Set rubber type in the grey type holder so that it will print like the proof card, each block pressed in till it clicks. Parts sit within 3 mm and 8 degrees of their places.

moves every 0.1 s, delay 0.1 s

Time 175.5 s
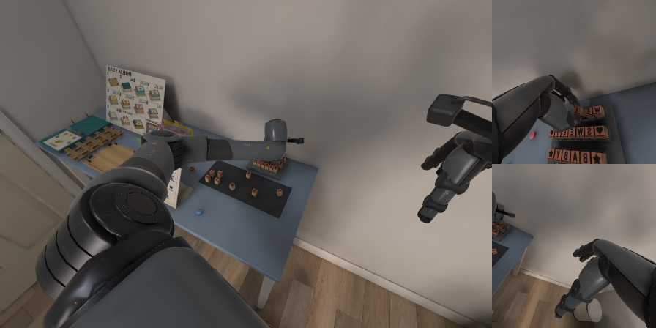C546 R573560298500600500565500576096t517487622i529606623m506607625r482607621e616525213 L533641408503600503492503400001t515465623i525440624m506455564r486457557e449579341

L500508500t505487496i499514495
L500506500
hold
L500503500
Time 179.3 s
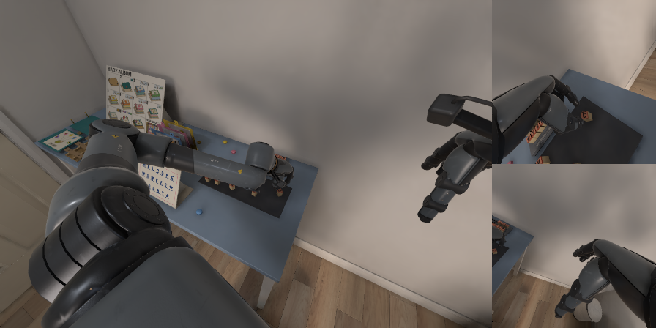C546 R573560298500600500565500576096t517487622i529606623m506607625r482607621e616525213 L533639363500600500422500437011t516473624i525434625m506456575r487460566e427568336

hold
hold
hold
L500506499
L500513499500501500500
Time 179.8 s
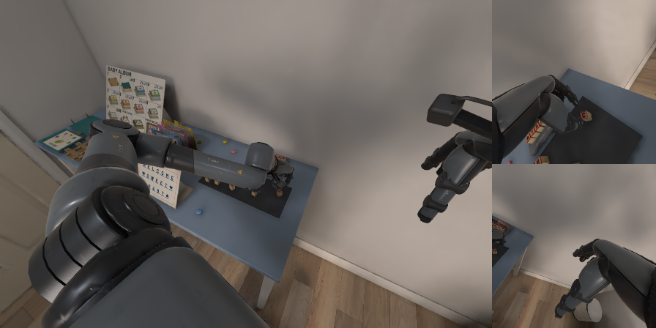C546 R573560298500600500565500576096t517487622i529606623m506607625r482607621e616525213 L533640363500600500422500437011t516473624i525434625m506456575r487460566e427568336

L500515499
L500512500t501496500i500502500
L500508500t501494500i500504500
L500504500i500504500
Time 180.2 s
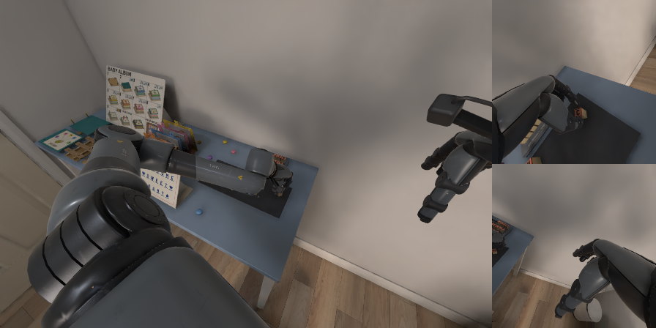C546 R573560298500600500565500576096t517487622i529606623m506607625r482607621e616525213 L533645362500600500422500438007t517470624i525436625m506456575r487460566e428572336

Li500504500
Lt500495499i500504499
Lt501487496i499512496m500500497r500500498
L500498500t502481493i499517493r500500497
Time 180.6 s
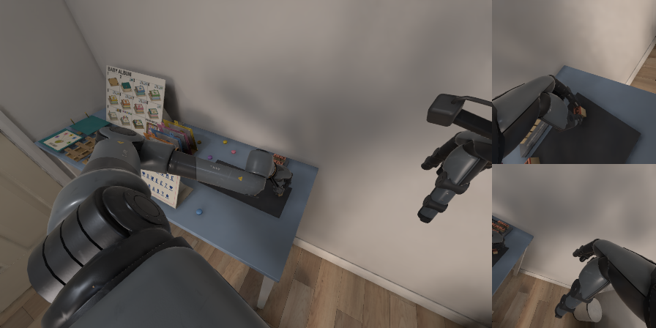C546 R573560298500600500565500576096t517487622i529606623m506607625r482607621e616525213 L533646362500600500422500438002t516466624i525439625m506456574r487460566e428572336

L500491500t502484494i499515494m500500497
L500483500t503486496m500500497r500500497
L500477500t504487496i499514495m500500497r500500497
L500476500500502500500m500500497e497480503
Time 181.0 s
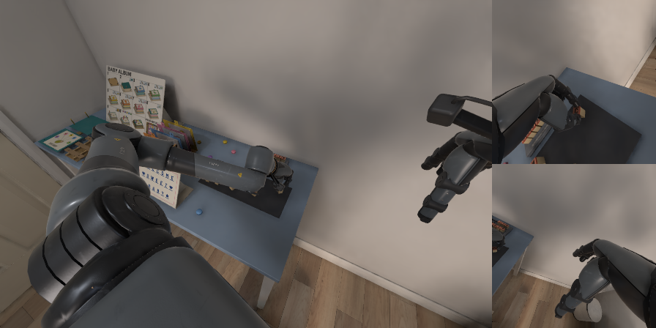C546 R573560298500600500565500576096t517487622i529606623m506607625r482607621e616525213 L533639362500600500422500438001t515465623i525440624m506456570r487459562e427568336

L500484501500510500500t504487496i499513495m500500497r500500497
L501494501500520500500t504488497i499512496m500500497
L501499500499530500500t504489497i499511496m500500497r500499497
L501500500499536499500m500500497
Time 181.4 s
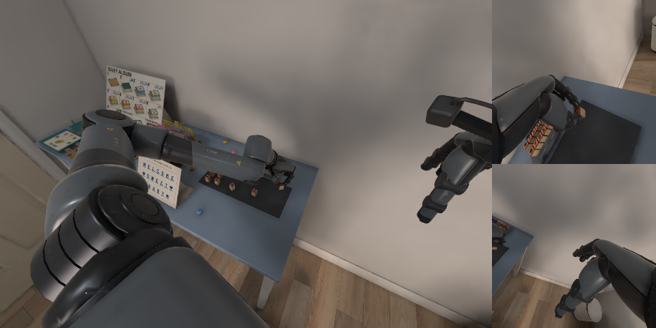C546 R573560298500600500565500576096t517487622i529606623m506607625r482607621e616526213 L533636362499600500407499462001t516465623i525439625m506456566r487459559e427560338

L501499502500536499500t503490497i499510497r500499498
L501499502500534500500t503491497m500499498r500499499
L501499501500535500500i499509497r500499499
L502499499499537500500t503492498i499509497
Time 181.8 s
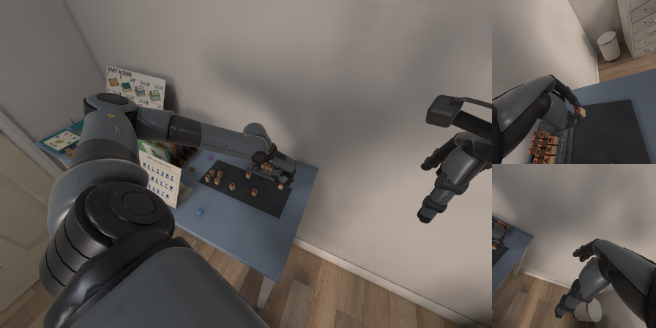C546 R573560298500600500565500576096t517487622i529606623m506607625r482607621e616526213 L534636363500600501401500515002t516465623i525439625m506455563r487458557e432555341

L503499498499539500500t503493498i499508497
L503499498499540500500e528514510
L502500499499541500500t502492498
L502500499499541501500t502490497i499510497
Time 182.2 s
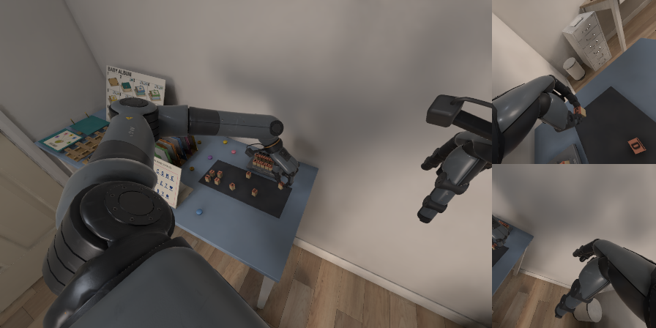C546 R573560298500600500565500576096t517487622i529606623m506607625r482607621e616525213 L535635363501600501426500567002t517466623i525439624m506455563r486458557e443561345

L501501499499537501500t502489496i499511496
L501503499500531501500t502488496
L501505499500521501500t502489497
L500506499500509501500t503488497i499512496
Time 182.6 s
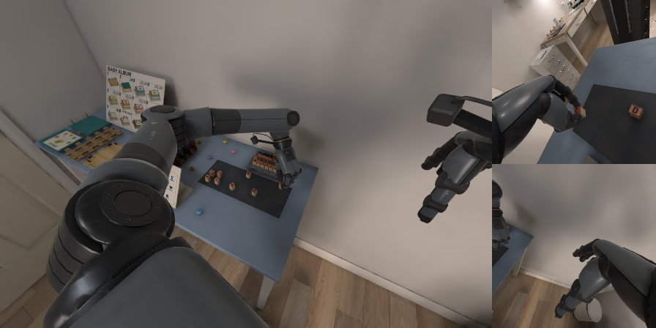C546 R573560298500600500565500576096t517487622i529606623m506607625r482607621e616525213 L535636363501600500463500593002t516466623i525440624m506455563r486458557e455566346

L500511500t503487496i499513495e505501500
L500517500
L500518500t503488496i499512496
L500515500
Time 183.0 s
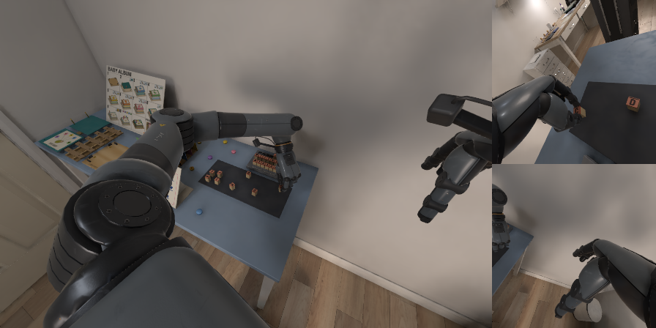C546 R573560298500600500565500576096t517487622i529606623m506607625r482607621e616525213 L535643363500600500465500594002t516465623i525440624m506455563r486458557e458568346

L500510499
L500506499t503490497i499511496
hold
Li499510496
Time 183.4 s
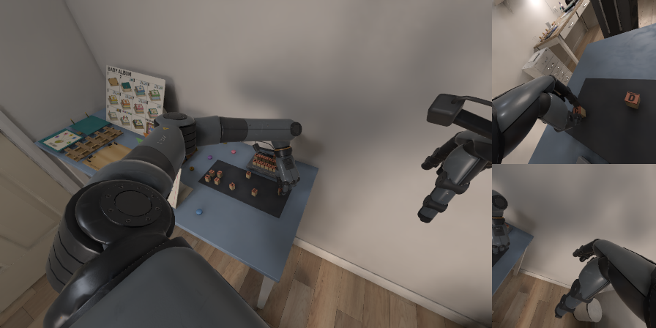C546 R573560298500600500565500576096t517487622i529606623m506607625r482607621e616525213 L535646362500600500465500594002t517465623i525439625m506455563r486458557e458569346

hold
hold
Lt501495499i499505499
L499500500t500501500i500500501
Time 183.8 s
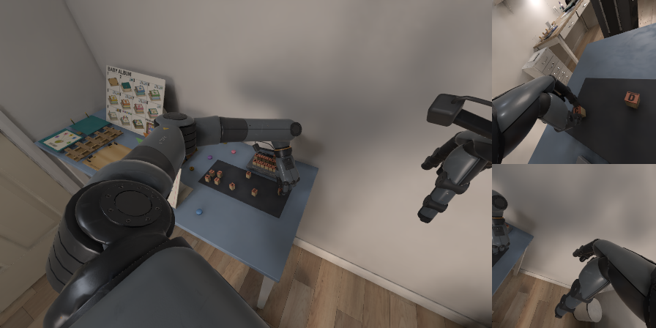C546 R573560298500600500565500576096t517487622i529606623m506607625r482607621e616525213 L535646362500600500465500593002t517466623i525439624m506455563r486458557e458569346

Li500499500
L500500500t500502500i500499500
Lt500502500i500498499
Lt500503500i500497500
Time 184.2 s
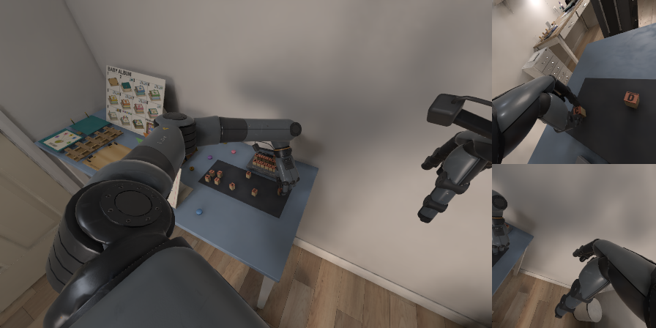C546 R573560298500600500565500576096t517487622i529606623m506607625r482607621e616525213 L535646363500600500465500593006t516468623i525437625m506455563r486458557e458569346

Lt500503500m500500501
Lt500504500i500499500m500501505r500501504
Lm500502507r500502506
Lm500501508r500502508
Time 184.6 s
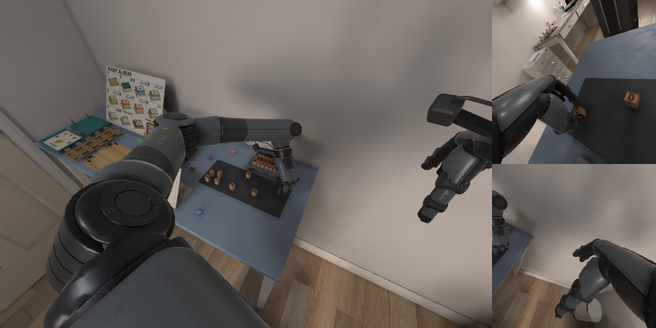C546 R573560298500600500565500576096t517487622i529606623m506607625r482607621e616525213 L535646363500600500465500593010t516472623i525435625m506456568r487459560e458569346

Li500499500m500500506
Lm500500504r500500504
hold
L500499500m500500501
L500496500
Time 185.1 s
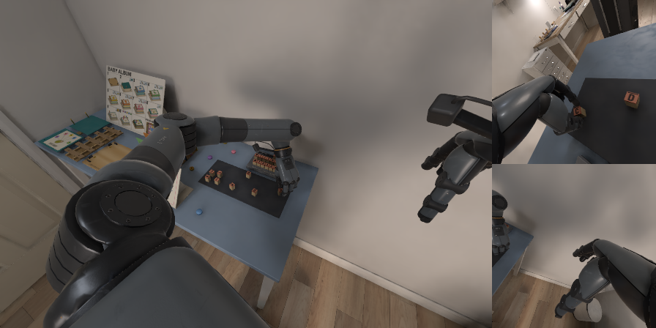C546 R573560298500600500565500576096t517487622i529606623m506607625r482607621e616525213 L535646363500600500465500593011t516473623i525434625m506457574r487460566e458569346

L500493500
L500488500m500500501
L500482500
L500480500500495500500
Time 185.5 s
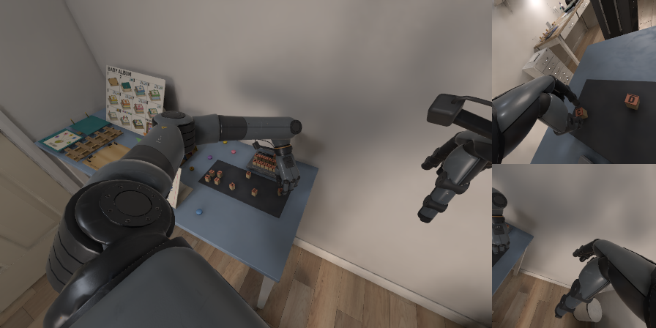C546 R573560298500600500565500576096t517487622i529606623m506607625r482607621e616525213 L535642363500600500465500593011t516473623i525434625m506457575r487460566e457567346

L500484499500485500500
L499491499500474500500
L498496500500466500500e470487496
L498499500500461500500e468485494
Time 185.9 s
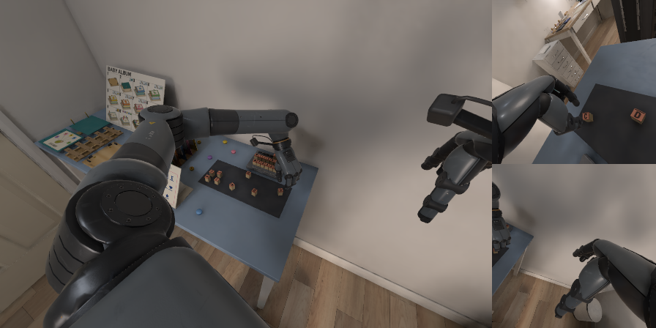C546 R573560298500600500565500576096t517487622i529606623m506607625r482607621e616525213 L535636363500600501440499580011t516473623i525434625m506457575r487460566e446562346

L499500500500459499500
L499501500500459499500
L499500500500461500500
L498500500500464500500
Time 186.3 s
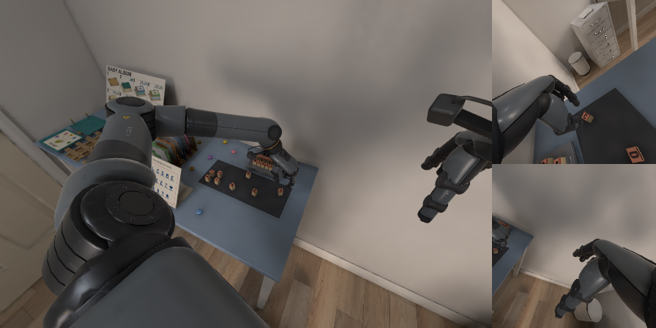C546 R573560298500600500565500576096t517487622i529606623m506607625r482607621e616525213 L535636363499600500405499531011t516473623i525434625m506457575r487460566e435556342

L499500499501466499500
L500501498501467499500
L500501498500466499500
L500500499500464500500
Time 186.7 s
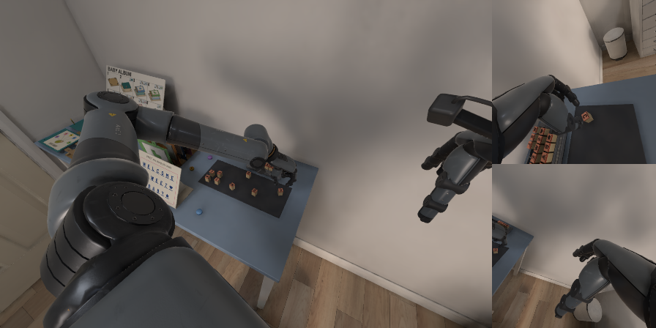C546 R573560298500600500565500576096t517487622i529606623m506607625r482607621e616525213 L534636362499600500402499480011t516473623i525434625m506457575r487460566e429556339

L500501499501462500500
L500501500501460500500
L499501500501460500500
L499501500501459501500
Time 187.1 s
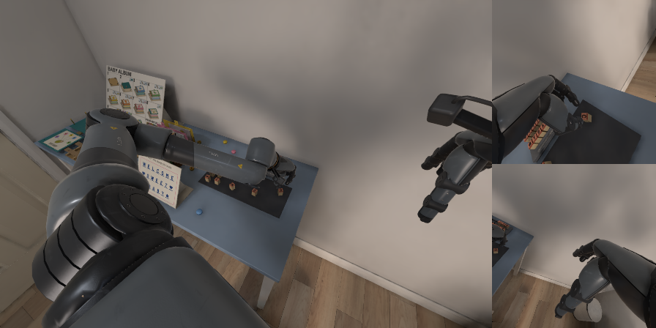C546 R573560298500600500565500576096t517487622i529606623m506607625r482607621e616525213 L534636362500600499429500430011t516473623i525434625m506457575r487460566e429567338

L500501500501459501500
L500500500501459501500
L500500499500459501500e532527503
L500500499500459501500
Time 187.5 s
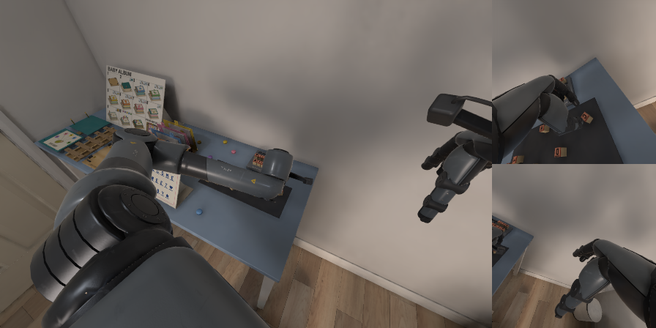C546 R573560298500600500565500576096t517487622i529606623m506607625r482607621e616525213 L534636362501600500482500402011t516473623i525434625m506457575r487460566e439579339

L500502499501463502500
L500505499501470502500
L499507499500481501500
L499507499500492501500
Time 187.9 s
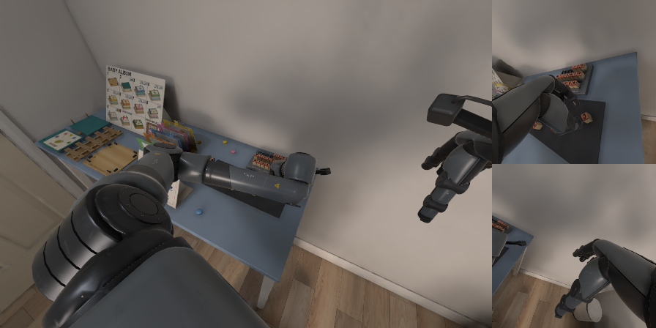C546 R573560298500600500565500576096t517487622i529606623m506607625r482607621e616525213 L534637362501600500532500405011t516473623i525434625m506457575r487460566e450588337

L498506500
L499504500
hold
hold
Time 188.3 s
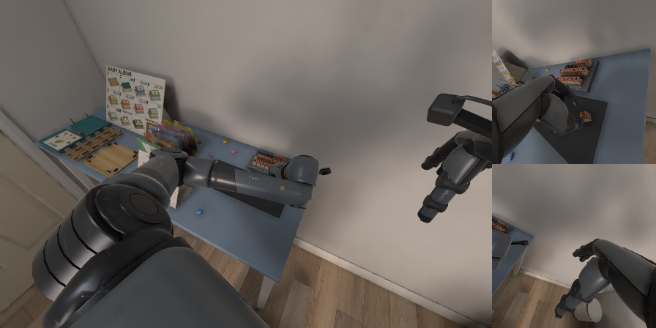C546 R573560298500600500565500576096t517487622i529606623m506607625r482607621e616525213 L533639362500600500535500406011t516473623i525434625m506457575r487460566e451589337

hold
hold
L500506499500497500500
L499512499500495500500e504503499
L499514499
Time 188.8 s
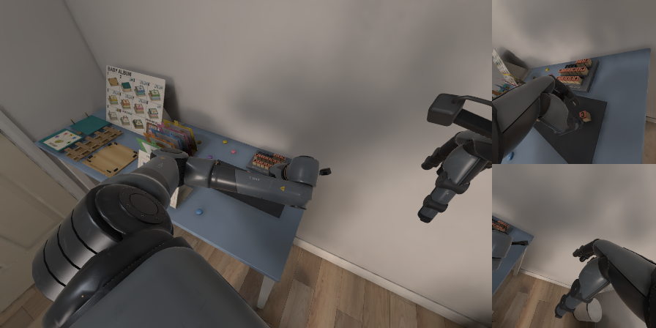C546 R573560298500600500565500576096t517487622i529606623m506607625r482607621e616525213 L533641362500600500538500407011t516473623i525434625m506457575r487460566e452590337

L500511500500499500500t501498500i500502500
L500508499t501495500i500504500
L500504500
Lt500496500i500504500
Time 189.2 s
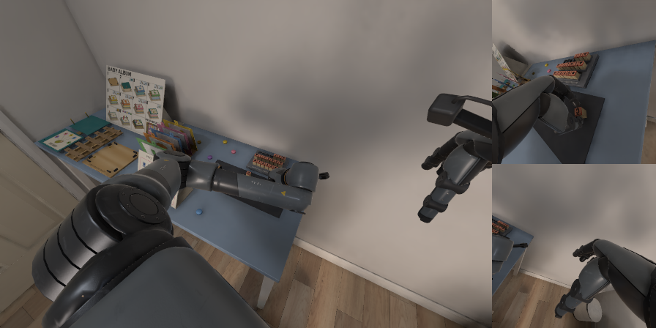C546 R573560298500600500565500576096t517487622i529606623m506607625r482607621e616525213 L533645362500600500539500408007t517470623i525437625m506457575r487460566e452591336

L500500500t500498499i500503499
Lt501487496i499513495m500500498r500500498
L500498500t502477491i498522490m500500497r500500497
L500491500t503475490i498523489m500500497
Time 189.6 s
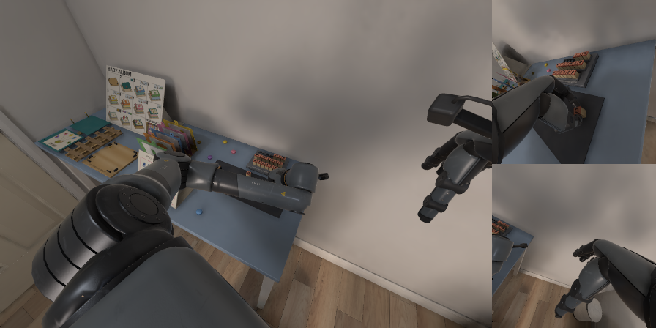C546 R573560298500600500565500576096t517487622i529606623m506607625r482607621e616525213 L533645362500600500539500408002t516467623i525440624m506456574r487460565e452591336

L500483500i498523489m500500497r500500497
L500477500t506477491m500500497r500500497
L500475503500501500500t507478492i498522490m500500497
L498481517500506500500t507480492i498521491m500500497r500500497
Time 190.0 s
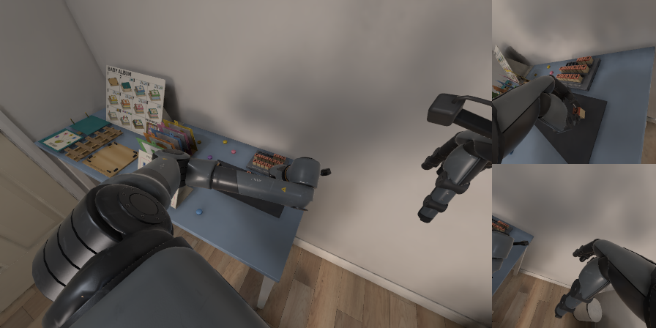C546 R573560298500600500565500576096t517487622i529606623m506607625r482607621e616525213 L533638362500600500539500408000t513465622i525441624m506456570r487459561e452588337

L497488535499512500500t508481493i499520492m500500497
L495495552499517500500t507482494i498518492m500500497r500499497e484475508
L494498563500521500500t507484495i499517493m500500497e483474507
L493500567500523499500t506486495i499515493m500500497r500499498e486479505
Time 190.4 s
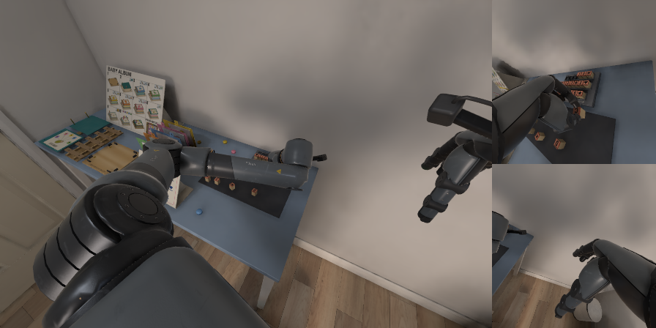C546 R573560298500600500565500576096t517487622i529606623m506607625r482607621e616526213 L532634379500600499520500402000t515465622i525440624m506456566r487459558e446579341

L494500566500523499500t506486495i499514494m500499498r500499499e491484504
L494500557501520499500t505487496i499513495r500499499e497489503
L496502544501515499500t505485495i499515494m500499499e501494502
L497505528501509499500t504483494i498517493
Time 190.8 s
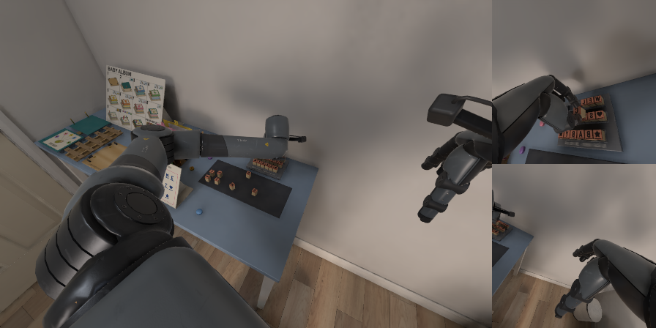C546 R573560298500600500565500576096t517487622i529606623m506607625r482607621e616526212 L530634405499600499489499401002t517466623i525440624m506455564r486458557e445574342

L498507513
L500505505
hold
hold
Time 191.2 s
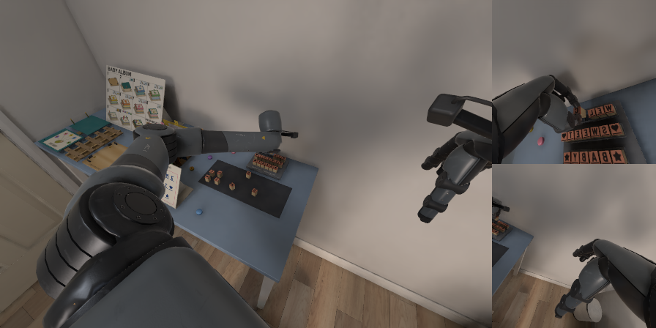C546 R573560298500600500565500576096t517487622i529606623m506607625r482607621e616525213 L529636411500600500484500401002t517466623i525440624m506455563r486458557e446575342

L500501499
hold
hold
hold
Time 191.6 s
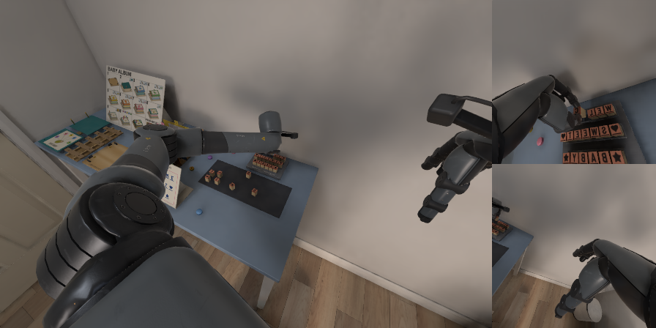C546 R573560298500600500565500576096t517487622i529606623m506607625r482607621e616525213 L529636411500600500484500401002t517466623i525440624m506455563r486458557e446575342

L500501499502498499500
L499504498503496498500
L499508498
L499511499
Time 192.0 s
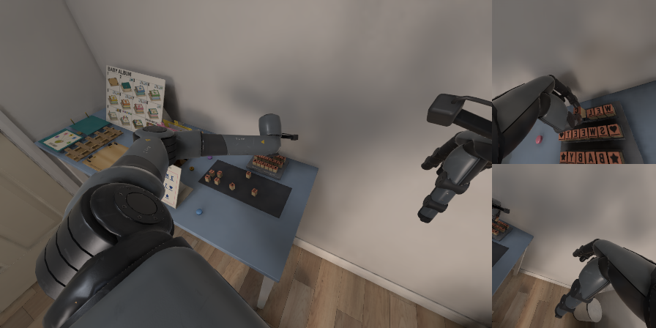C546 R573560298500600500565500576096t517487622i529606623m506607625r482607621e616525213 L529638410502600503487503401002t517466623i525440624m506455563r486458557e445576342

L500512500
L500510500
L500508500
L500506499
